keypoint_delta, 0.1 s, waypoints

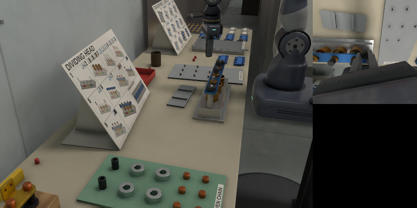R 210 386 1210, 0 100 1, -4 -1 100, 20. Base. Camera 551, 0 46 89, 100 1 0

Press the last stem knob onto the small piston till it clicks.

R497497443502499508499500491 B500499500
